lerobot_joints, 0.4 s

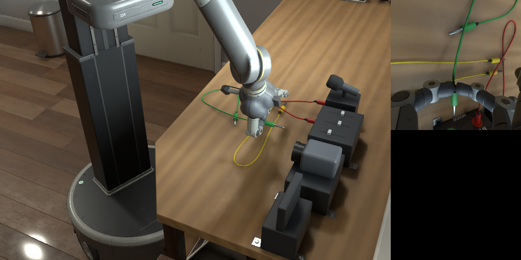R joints 11 60 22 98 -2 39 -128, 561 159 51, -16 38 -91, -34 84 42, 0, tips 0 -14 157, 30 111 167, 0 9 159, -30 111 168. Torso joints 878. Base. Camera 1282 -641 856, -63 48 -61, 63 77 -4
{"j1.pos": 11.4, "j2.pos": 59.6, "j3.pos": 21.6, "j4.pos": 98.1, "j5.pos": -2.3, "j6.pos": 39.2, "j7.pos": -127.8, "grip.pos": 0, "thumb_x.pos": 0.0, "thumb_y.pos": -14.5, "thumb_z.pos": 157.2, "index_x.pos": 30.3, "index_y.pos": 110.7, "index_z.pos": 167.5, "middle_x.pos": 0.0, "middle_y.pos": 8.9, "middle_z.pos": 159.5, "ring_x.pos": -30.3, "ring_y.pos": 111.1, "ring_z.pos": 167.6, "t1.pos": 877.7, "forward.pos": 0.0, "left.pos": 0.0, "turn_left.pos": 0.0}

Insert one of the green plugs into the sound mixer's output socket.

{"j1.pos": 10.2, "j2.pos": 62.6, "j3.pos": 21.3, "j4.pos": 93.6, "j5.pos": -3.6, "j6.pos": 41.1, "j7.pos": -128.7, "grip.pos": 0, "thumb_x.pos": 0.0, "thumb_y.pos": -12.3, "thumb_z.pos": 156.1, "index_x.pos": 30.3, "index_y.pos": 108.4, "index_z.pos": 169.2, "middle_x.pos": 0.0, "middle_y.pos": 4.8, "middle_z.pos": 157.1, "ring_x.pos": -30.3, "ring_y.pos": 108.8, "ring_z.pos": 168.9, "t1.pos": 877.8, "forward.pos": 0.0, "left.pos": 0.0, "turn_left.pos": 0.0}
